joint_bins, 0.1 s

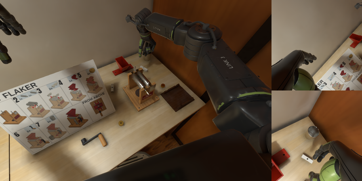R joints 88 20 -98 42 -101 80 -99, 655 -238 947, -19 29 -94, 51 -79 -35, 32, tips 15 23 124, 23 70 125, 6 70 125, -10 40 67, -21 39 60. L joints 98 43 -49 116 78 -116 62, 425 186 1250, 0 0 -100, -100 0 0, 96, tips 15 12 123, 21 -106 124, 4 -106 125, -13 -107 122, -28 -104 102. Torso joints 459. Base. Head -17 55. Camera 94 -21 1417, 55 -17 -82, -29 -96 0

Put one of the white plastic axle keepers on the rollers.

123 128 124 128 121 120 131 85 128 128 128 128 128 128 128 128 128 128 128 128 128 128 128 128 128 128 128 128 128 128 255 128 128 128 128 128 128 128 128 128 128 128 128 128 128 128 128 128 128 128 128 128
